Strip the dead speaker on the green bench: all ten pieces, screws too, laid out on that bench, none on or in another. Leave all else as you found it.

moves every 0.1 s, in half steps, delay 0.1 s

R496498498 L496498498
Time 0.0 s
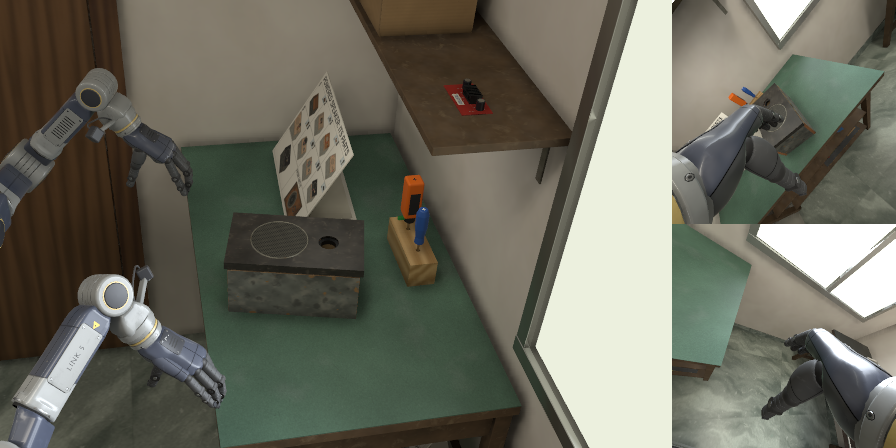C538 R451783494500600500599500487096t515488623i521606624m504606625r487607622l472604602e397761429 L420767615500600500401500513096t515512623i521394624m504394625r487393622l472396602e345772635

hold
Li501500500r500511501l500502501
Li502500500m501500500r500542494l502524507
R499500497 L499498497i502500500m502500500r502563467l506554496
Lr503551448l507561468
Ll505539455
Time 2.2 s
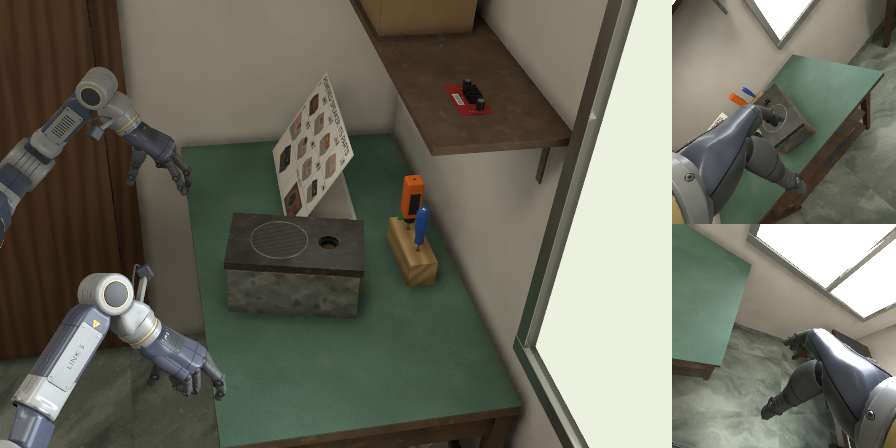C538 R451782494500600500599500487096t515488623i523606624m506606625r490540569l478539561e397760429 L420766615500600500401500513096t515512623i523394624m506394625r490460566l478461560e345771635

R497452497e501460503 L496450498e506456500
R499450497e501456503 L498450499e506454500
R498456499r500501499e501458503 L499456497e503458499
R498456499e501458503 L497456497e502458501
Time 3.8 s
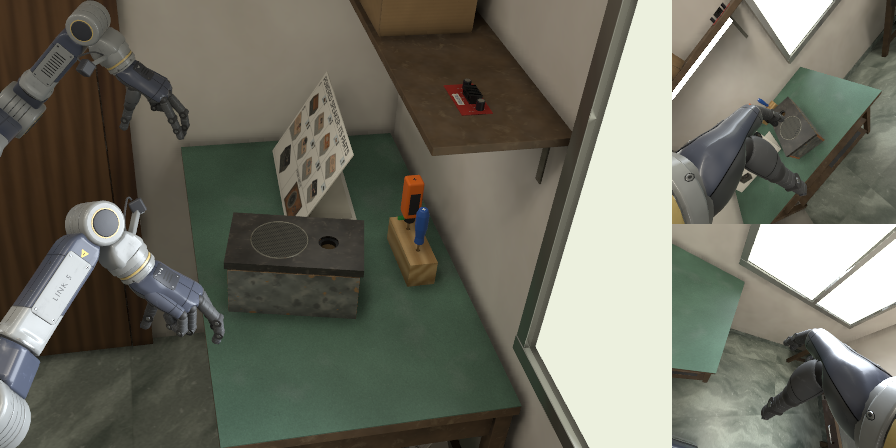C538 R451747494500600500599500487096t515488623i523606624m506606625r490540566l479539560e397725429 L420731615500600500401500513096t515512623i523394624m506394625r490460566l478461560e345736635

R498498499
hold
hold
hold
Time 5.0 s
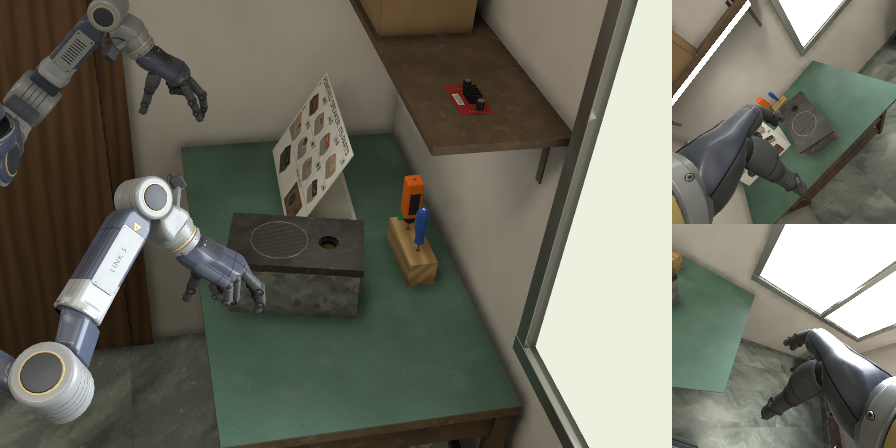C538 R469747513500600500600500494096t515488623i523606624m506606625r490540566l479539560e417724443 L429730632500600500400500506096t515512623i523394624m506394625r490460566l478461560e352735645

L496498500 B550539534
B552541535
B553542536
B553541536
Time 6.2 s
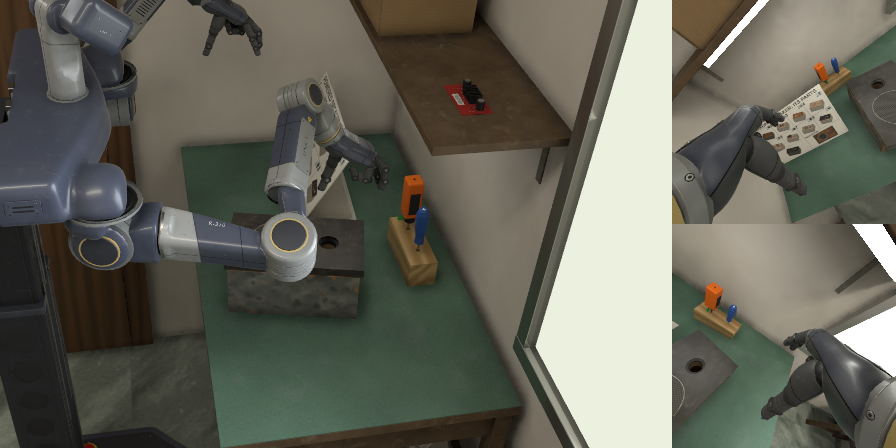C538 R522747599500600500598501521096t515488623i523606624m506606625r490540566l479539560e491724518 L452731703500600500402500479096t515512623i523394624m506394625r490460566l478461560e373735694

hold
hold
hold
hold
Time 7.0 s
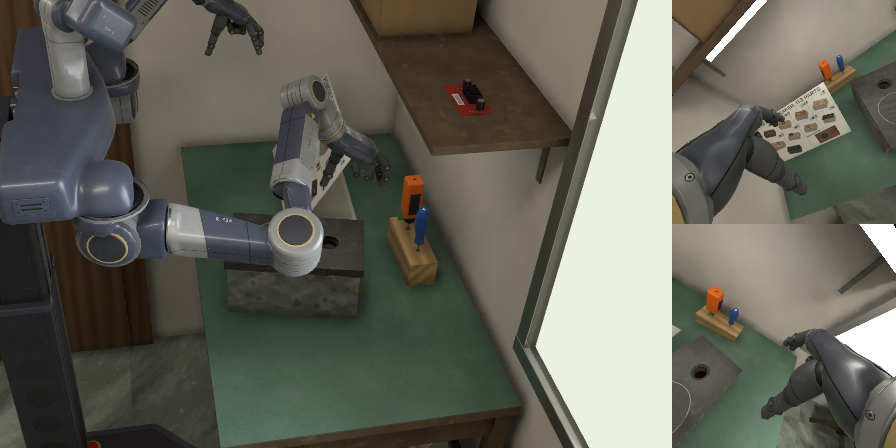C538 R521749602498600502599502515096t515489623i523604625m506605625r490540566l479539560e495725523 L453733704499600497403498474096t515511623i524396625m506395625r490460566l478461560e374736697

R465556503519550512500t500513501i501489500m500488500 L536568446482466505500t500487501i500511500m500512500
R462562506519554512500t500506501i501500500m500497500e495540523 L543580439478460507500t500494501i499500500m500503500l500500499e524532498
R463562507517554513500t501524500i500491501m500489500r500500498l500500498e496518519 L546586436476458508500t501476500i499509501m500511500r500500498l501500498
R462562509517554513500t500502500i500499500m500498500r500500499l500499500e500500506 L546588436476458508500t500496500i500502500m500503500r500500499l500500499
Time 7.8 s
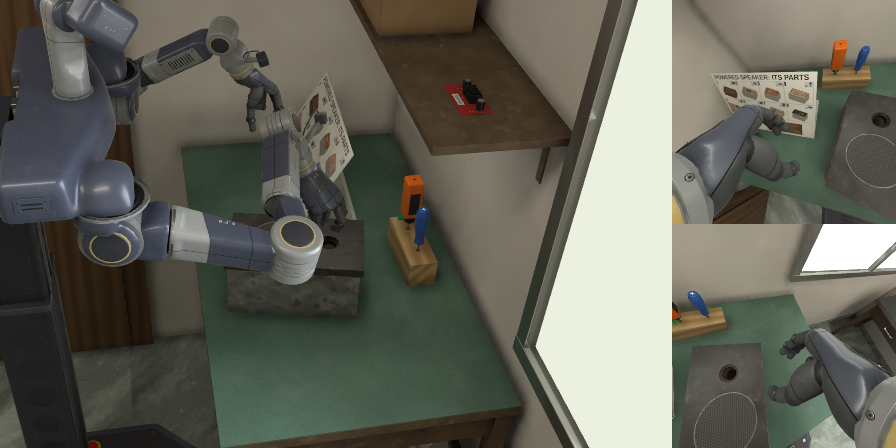C538 R506776607495594534579525444059t515512625i523586626m506587625r490540565l479539559e494734528 L472768678501594465434474429058t515487625i524415626m506414625r490460565l479461559e387751695

R458562507524554498500e485560519 L543590436476456494500
R458564507523556496500e481562521 L543588436476458494500i500499500
R456562509523554496500e473572524 L541586438477458495500
R461556510521548498500e458594524 L535574445481464496500
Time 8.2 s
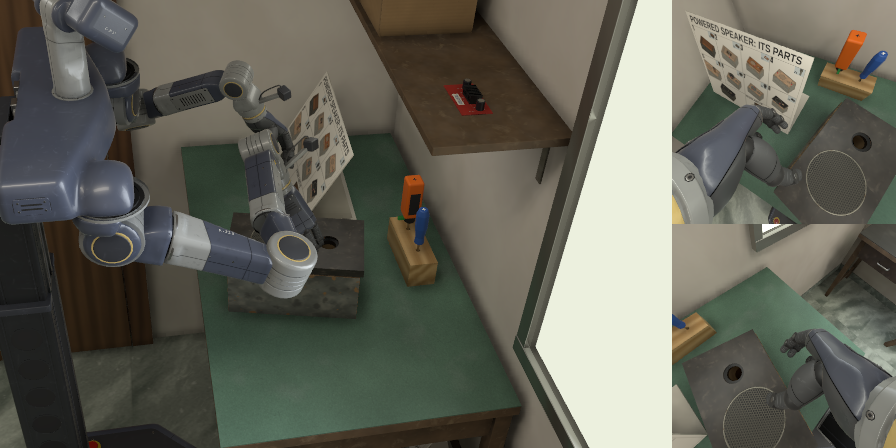C538 R498789610514586548551536422069t515505624i524589625m506589625r490540566l478539560e491745532 L483788664518585451458462418070t515496624i524411625m506411625r490460566l479461560e393766688

R466548510520544496500e426630527 L527560454484470496500
R470544505517538497500e402636529 L521548462487476496500
R473538502513532498500e403608525 L516536471491482497500
R482526499510522498500e429568518 L509522481494488497500
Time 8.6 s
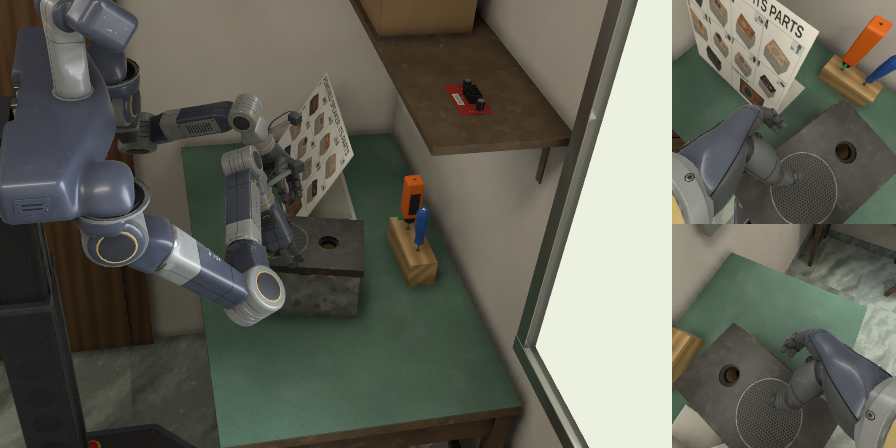C538 R492800612531579553527546415069t515505624i524589625m506589625r490540566l478539560e476770538 L490800654531579447475453416070t515496624i524411625m506411625r490460566l479461560e396776679

R491512497504512498500e465530508
L500500497
hold
hold
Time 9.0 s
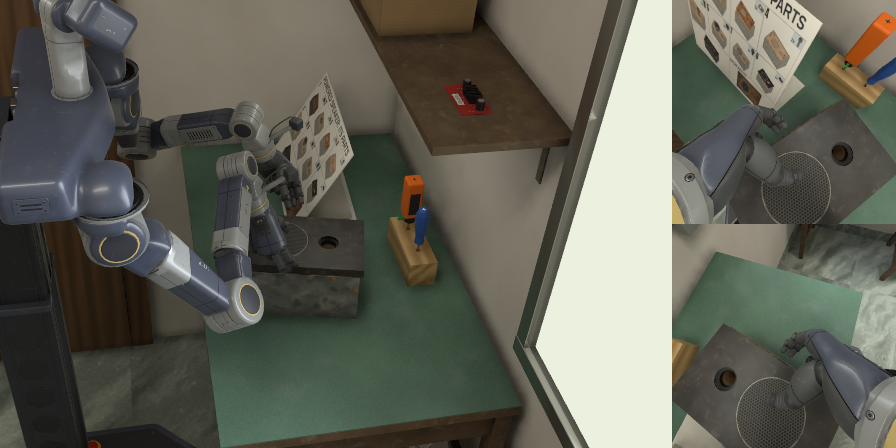C538 R490802612535578552520548415069t515505624i524589625m506589625r490540566l478539560e466779540 L491802653534577447477452416070t515496624i524411625m506411625r490460566l479461560e397779676

hold
hold
R496496496 L497496497
L496496496
hold
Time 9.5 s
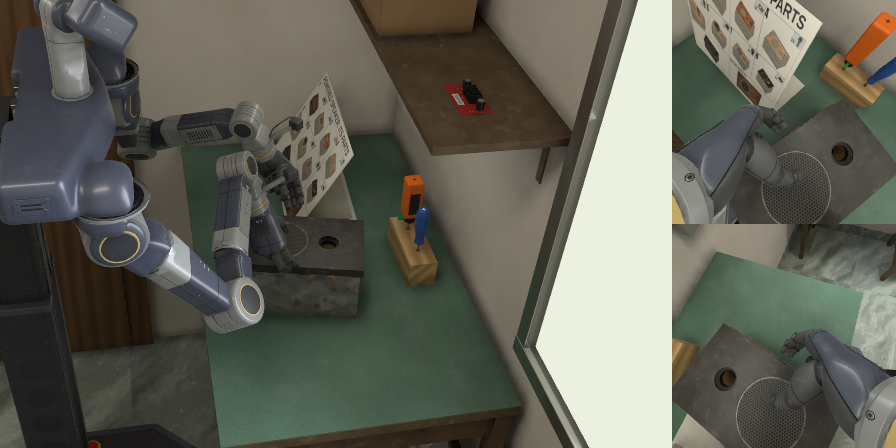C538 R490802612535578552520548415069t515505624i524589625m506589625r490540566l478539560e466779540 L491802653534578446477452416070t515496624i524411625m506411625r490460566l479461560e397779676

hold
R500514500 L500514497
R503528503 L503528497
R502534504 L504534496
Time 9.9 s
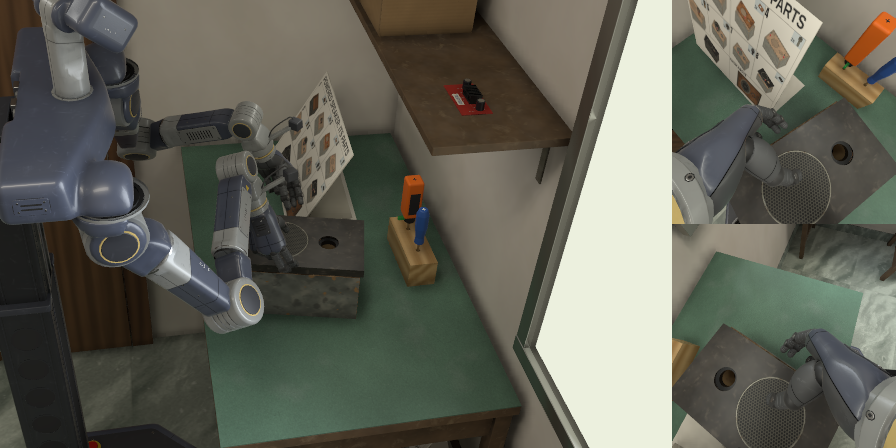C538 R490803612535578552520548415069t515505624i524589625m506589625r490540566l478539560e466779540 L491803653534578447477452416070t515496624i524411625m506411625r490460566l479461560e396779676

R502532504 L505532494500502500500
R502524507 L503522491
R502512510e489504509 L498512487
R499504513 L498504485
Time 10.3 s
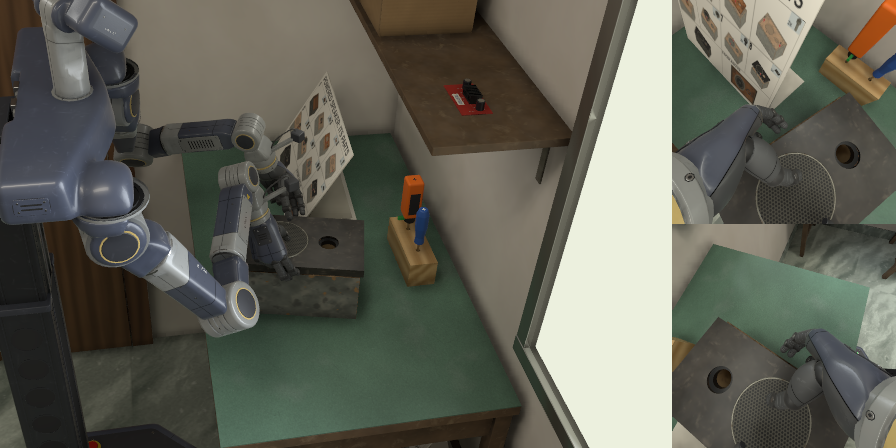C538 R491810614535578552520548415069t515505624i524589625m506589625r490540566l478539560e464781539 L492810652533577446476451416070t515496624i524411625m506411625r490460566l479461560e395781673

R498502514 L498500482
R499500513 L499500480
R499500513 L499502480
R499500516e495500517 L499502477
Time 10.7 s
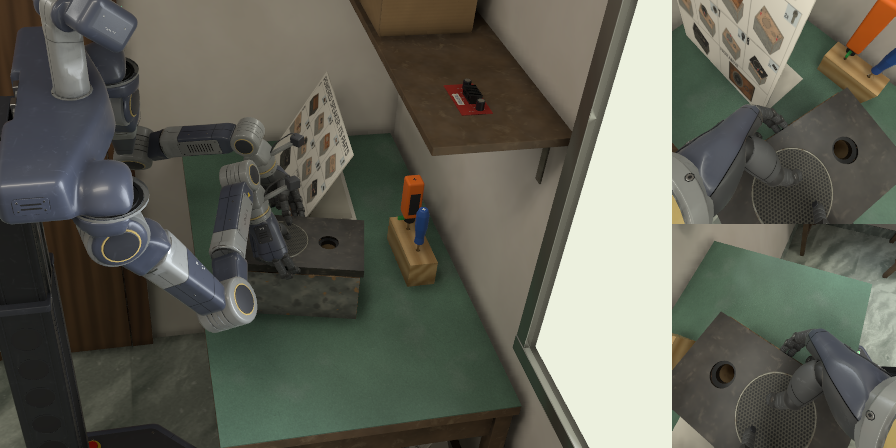C538 R491811617535578552520548414071t515505624i524590625m506592625r490540566l478539560e463781542 L492811649533578446477452416071t515496624i524410625m506410625r490460566l479461560e396782672

R499502518m500495500 L499504475
R499502516i500495501m500492500 L499504477i500505500m500504500
Ri500493501m500490500 Li499507501m500506501
R500502511506498500500i499491501m500488500 Li499509501m500508501
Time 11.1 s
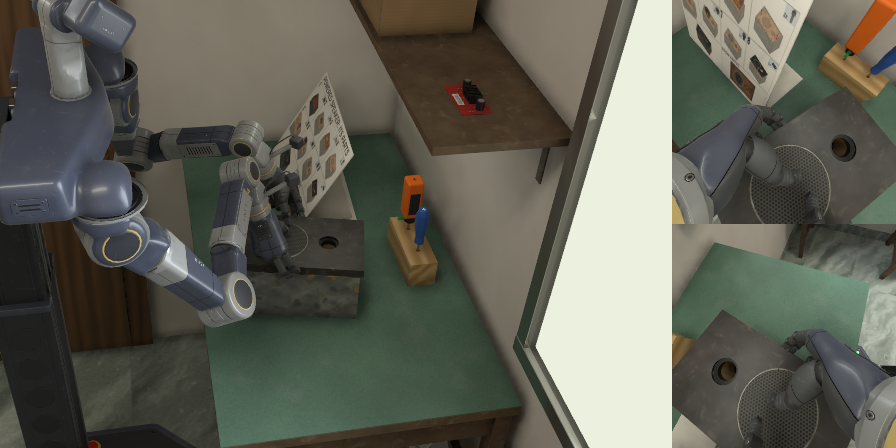C538 R491811618536579550519546413077t515505624i524595624m506597625r490540566l478539560e463780545 L492810648534578448478453415076t515496624i524405625m506405624r490460566l479461560e396783671

Ri499489501m500486500 Li499510501m500509501
Ri499488501m500485500 Li499510501m500510501
Ri499488501m500484500 Li499511501m500511501
Ri499487501m500483500 Li499512501m500512501
R499496513i499486501m500482499 L499498480i499512501m500512501
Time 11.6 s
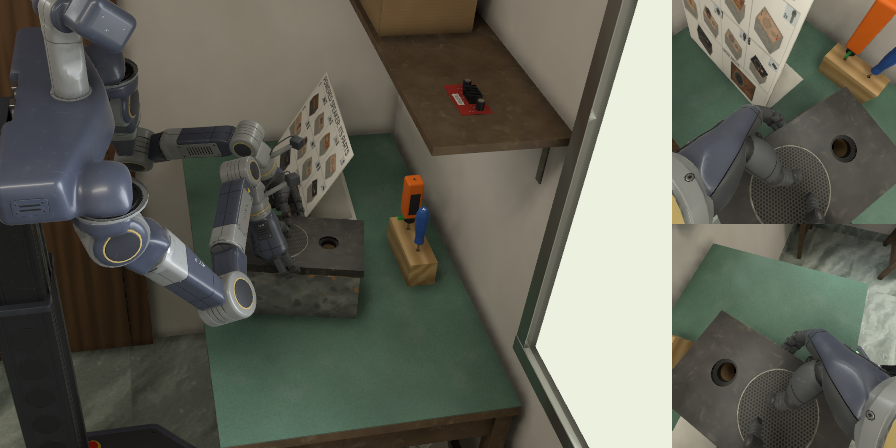C538 R491811618536579549518546413075t515505624i524594625m506596625r490540566l478539560e463780545 L492810648534579449478454414074t515496624i524407625m506407625r490460566l479461560e397783671

R499490513i499486501m500481499e492504503 L499492480i499513501m500512501
R499484513i499485501m500480499e487506505 L499488480m500513500
R499478513i499484501m500479499e490504507 L498482479i500514501m500514499
R498466514i500483501m500477498e492500512 L498470479i500515501m500515499
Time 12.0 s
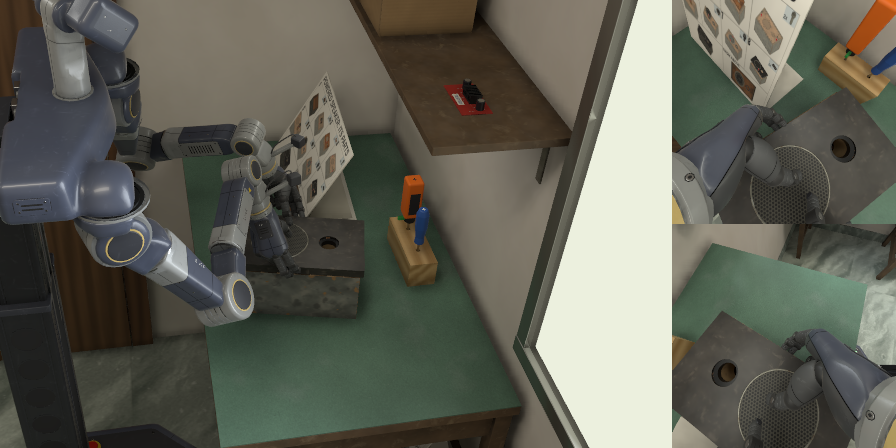C538 R491810618536579549518546413074t515505624i523594625m506594625r490540566l478539560e461781546 L492809648533579448478453414075t515496624i523407625m506406626r490460566l479461560e397782672

R496458513i500483501e491500516 L498464479i499516501m500516499
R496458513m500480498e491500519 L498464476m500517499
R498462514i499485500m499481498e491498519 L499466475i499517500
R498474514i499485500e493498513 L499478475i499518500m500518498
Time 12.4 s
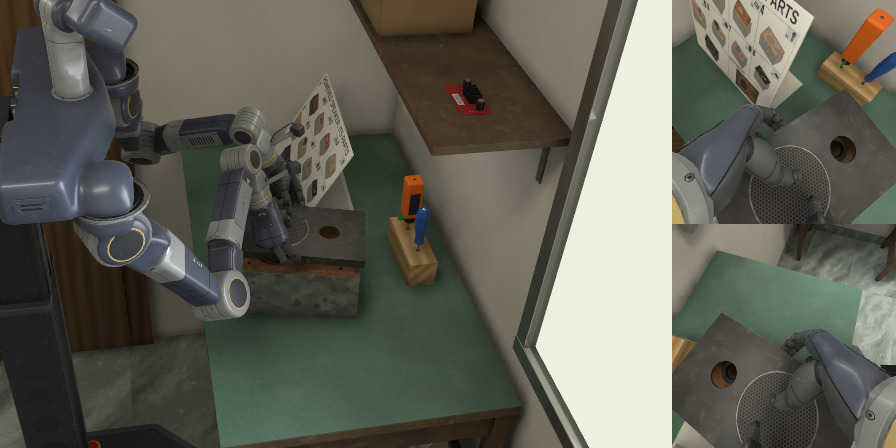C538 R491802618536579549518546413070t515505624i524590626m507590625r490540566l478539560e459781548 L492802649534579449479454414074t515496624i524407625m506407626r490460566l479461560e400780674

hold
Li499518500m500518498
Lm500518498
Li499518499m500518498
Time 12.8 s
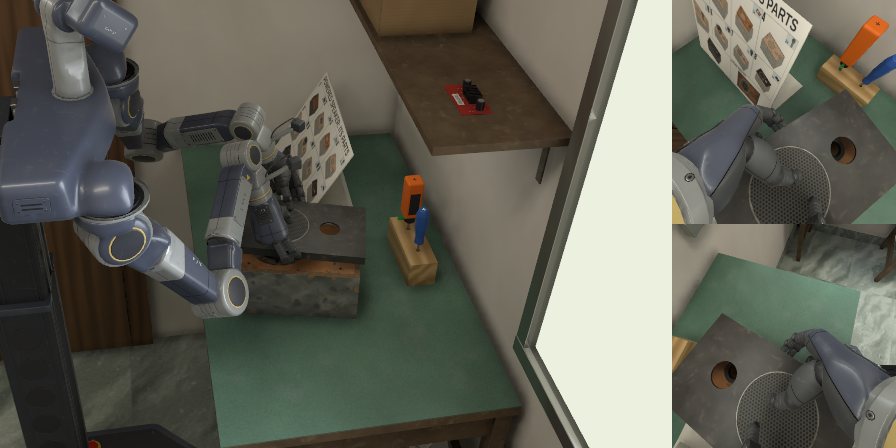C538 R491800618536579549518546413070t515505624i524590626m506589625r490540566l478539560e458781550 L492800649534579449479454414072t515496624i524409625m507408625r490460566l479461560e401779675

Li498518499
Rm500482497 L497500470i498518499m499518498
Ri499485499
R499496513 L500500467
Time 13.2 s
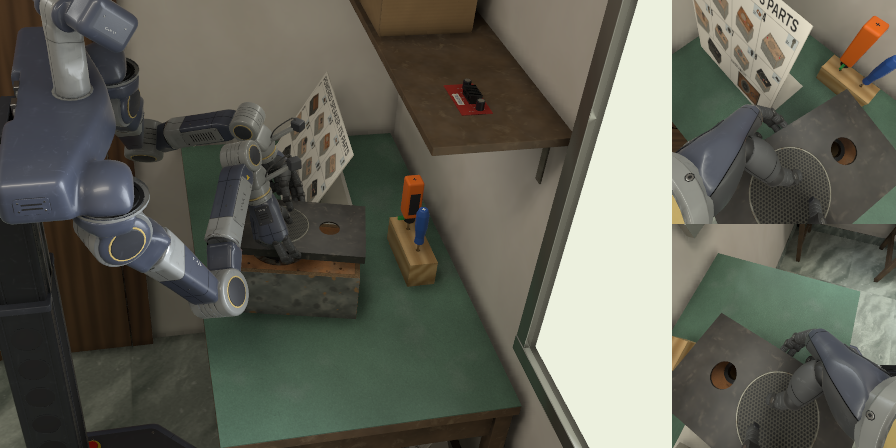C538 R491800618536579549518546413070t515505624i524590626m507589625r490540566l478539560e458781550 L492800649534579449479454414071t515496624i524411625m506410625r490460566l479461560e401779675

R507496501507494498500 L507502454494504500500i499517500m500518499
R518496484507492498500m499483498 L516502439
R534496460507490498500i500486500 L528502414493502499500e556500489
R546496442507488498500 L537502395493498499500e576496483
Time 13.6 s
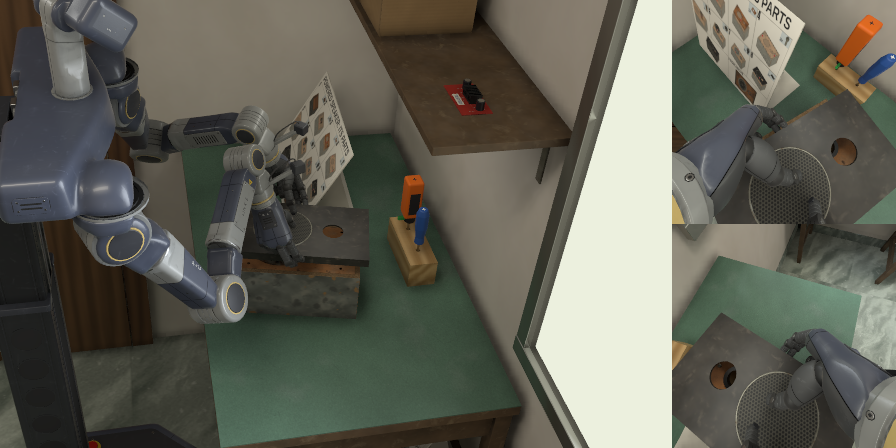C538 R494800613535579550519546413069t515505624i523589625m506589625r490540566l478539560e458783547 L495799645535579450480454413070t515496624i524411625m506410625r490460566l479461560e405779675

R553496431507486498500 L544502385493498499500e590494474
R554496427507486498500 L546502382493498499500e593492464
R554498427507486498500 L545502381493498499500e593488455
R552498429507486498500 L545500381493498499500e591484448
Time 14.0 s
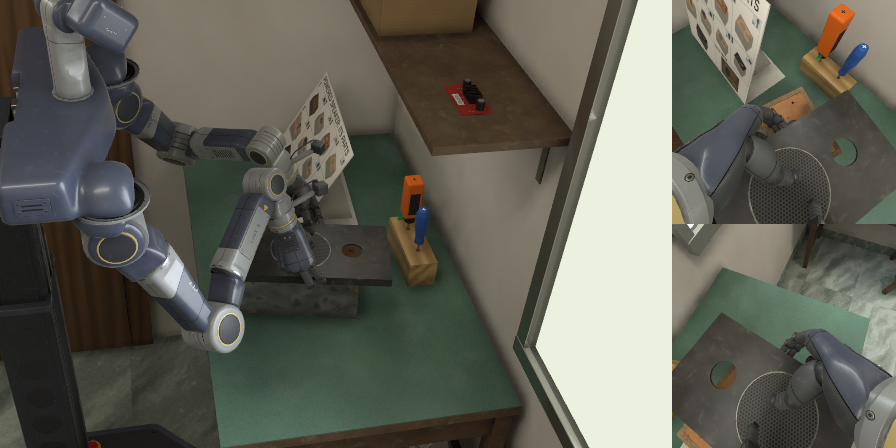C538 R507800595532579552524546415069t515505624i524589625m506589625r490540566l478539560e457787533 L505800626538579452485454412070t515496624i524411625m506410625r490460566l479461560e422777671

R552496429507486498500 L545500381493498499500e588482443
R551496427506486497500m500483498 L545500381493498499500i498517500e584480436
R550498429504486498500 L545500381493498499500m500518498e577476429
R551500430506486500500 L545498384493496499500e571472424
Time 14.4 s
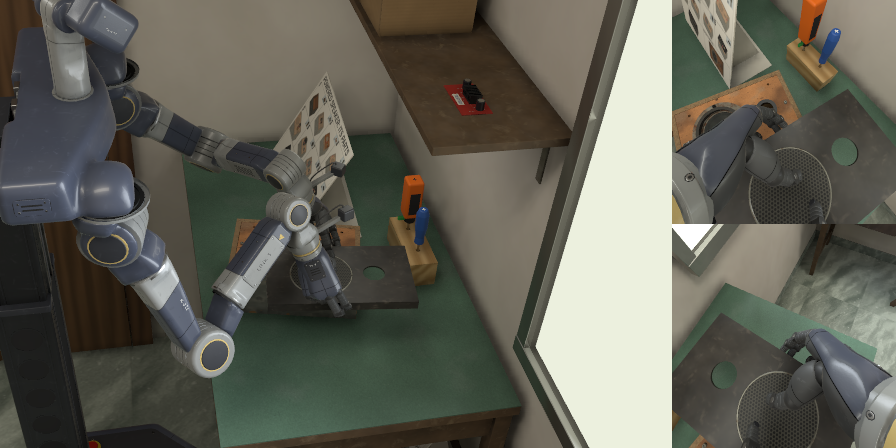C538 R519800575529579554530547417070t515505624i524589625m507589625r490540566l478539560e454789522 L516800607541579455491454412070t515496624i524411625m506411625r490460566l479461560e441773660

R553502431506486500500 L545498384493496499500i499517500e566470420
R548506433506486500500 L547502385493498496500e558470414
R546520439504486498500i499486501 L544520391493498496500m500517498e543476415
R542542449504486498500 L537540401491498497500e529484418
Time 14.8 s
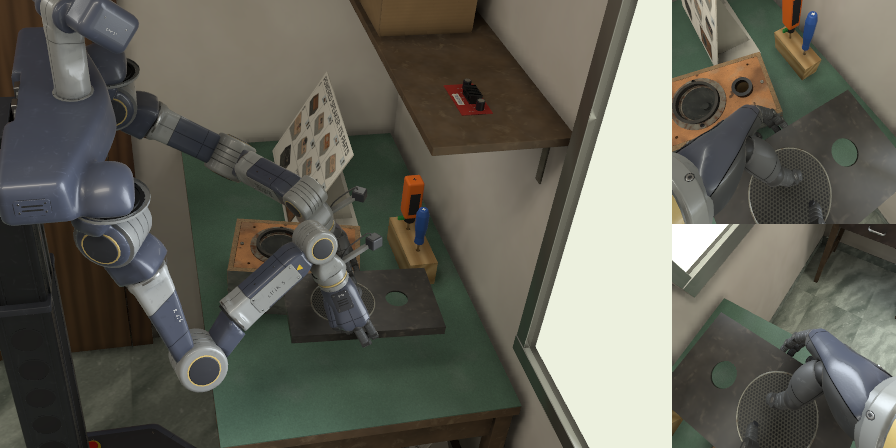C538 R532801556526579556534547419070t515505624i524589625m507589625r490540566l478539560e453789515 L527801587544579458497454411070t515496624i524411626m506411625r490460566l479461560e455767645

R526570472506488500500m499484499 L524566424491500497500e510500436
R508590497i499486500 L512584449i499516500e494514456
R495602514 L503596467m500516498e486522471
R490602523 L500594476e485522475
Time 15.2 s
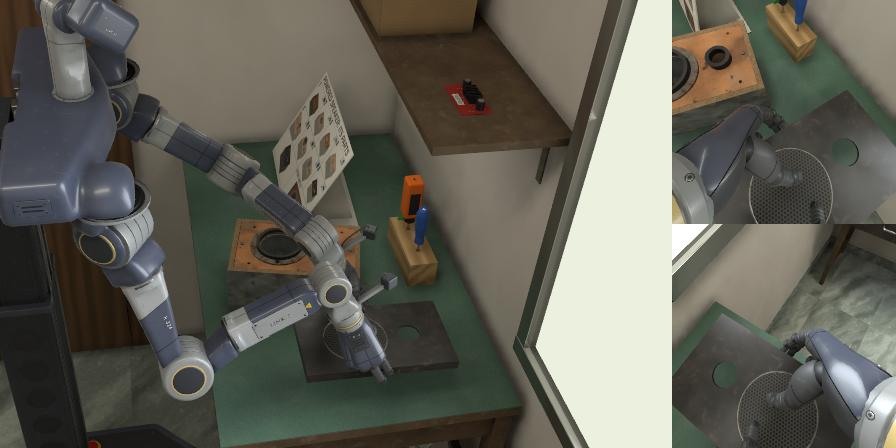C538 R538817546524578557538547420070t515505624i524590626m506590625r490540566l478539560e447791512 L532818577545579459500454411069t515496624i524412626m506412625r490460566l479461560e457766632

R490590526 L499582477i498515500m499515498e488518475
R491576524 L498568476e491514475
R492564523i499486499 L498556476e495510476
R491552524 L498544476i499515500
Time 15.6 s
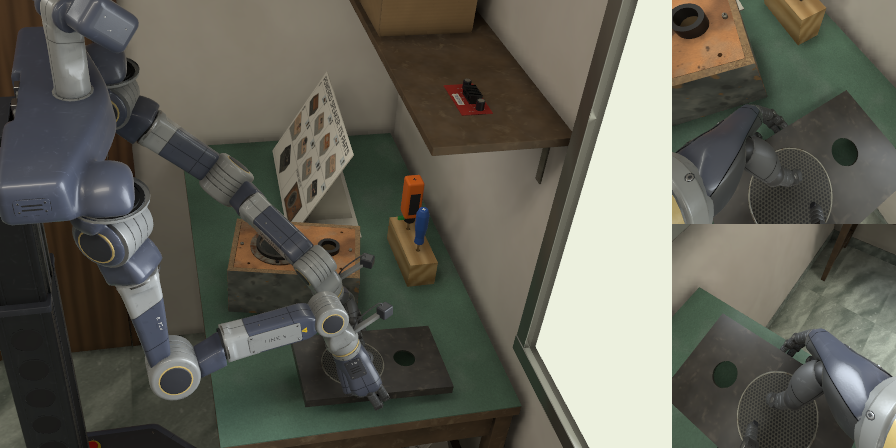C538 R538835546524578557538547420070t515505624i524589626m506589625r490540566l478539560e441793513 L532836577545579458499454411069t515496624i523411626m506412625r490460566l479461560e454770628

R491536524m499484498 L500528476m501514498
R491524524 L500514476i500514499
R491512524 L500504476
Ri500487500
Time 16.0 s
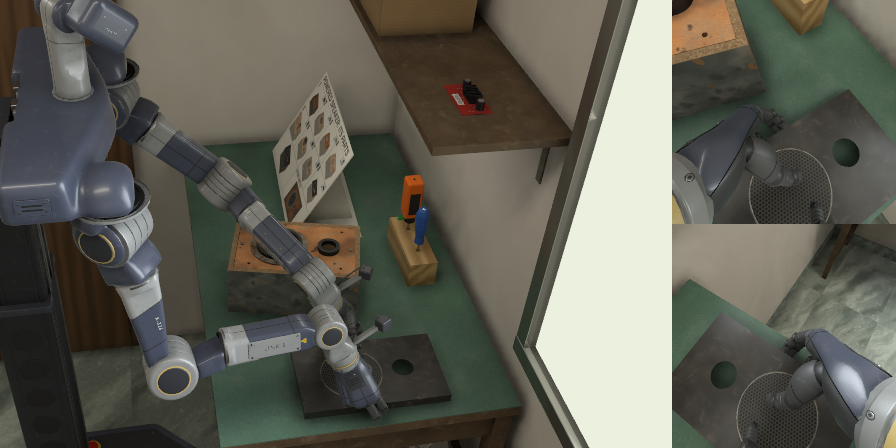C538 R538842546524578557538547420069t515505624i523589625m506589625r490540566l478539560e440794514 L532842578545579459499454411068t515496624i524413625m506412625r490460566l479461560e453772626

Li499512500m500512499
hold
Rm500485498 Li499511500
R492502520 L498496482m499511499
R495502514 L497496486i499510500
R496502510i500488500 L497498492m499510499
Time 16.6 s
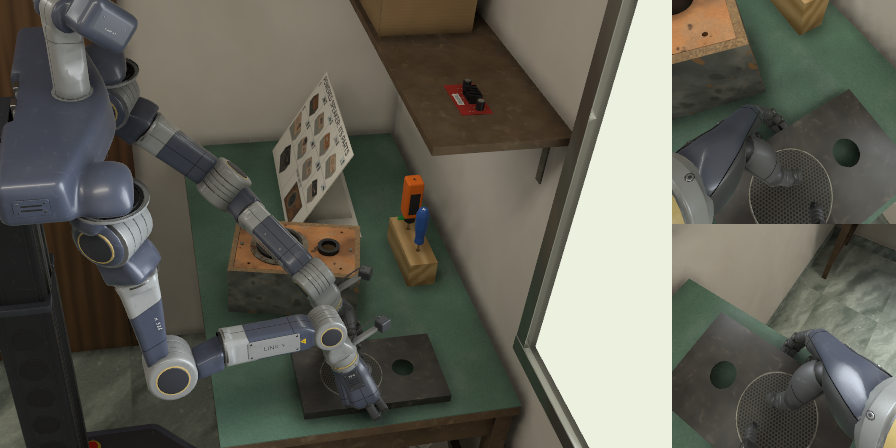C538 R538842546524578557538547420069t515505624i524588625m506588625r490540566l478539560e440794514 L531842578545579458499454411068t515496624i524413625m507413625r490460566l479461560e453772626

R495500506m499487499 L496498496i498509501m500510500
R494498503i500491500m499490499 L496498499m500508500
R497498500i499494500 L496496502i499506501
R499498499i500497500m500495499 L494496503i499504500m500504500
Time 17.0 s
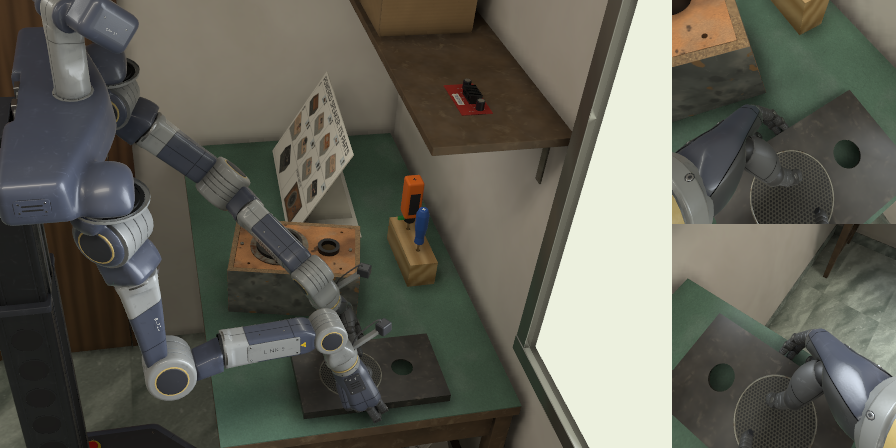C538 R538842545523578558539548421063t515505624i524583625m506582625r490540566l478539560e440794514 L531842579545578457498453412065t515496624i523416626m506416625r490460566l479461560e452773628

R498498496i500499500m500497499 L495498506i500502500m500502500
R498498496i500501501m501500500 L497498506i500501500m500500499
Ri500504500m500502500 L497498503500500500500i500498500m500498500
Ri500507500m500506501 Li501494499m500494500
